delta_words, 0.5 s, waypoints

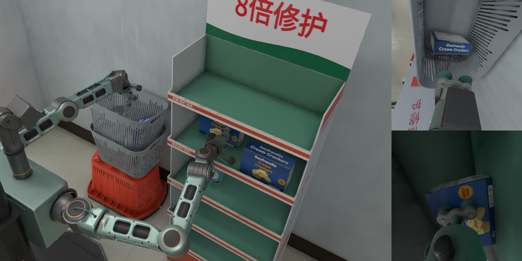R 188 1015 1182, 54 -1 84, 0 100 1, 0. L -277 1217 1628, 23 94 24, 47 -32 82, 40. Camera 1991, 3 65 76, 100 -5 0

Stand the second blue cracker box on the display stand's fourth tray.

R down 1 away 1 tipnear 1 open 40 L right 7 down 67 away 9 tipaway 0
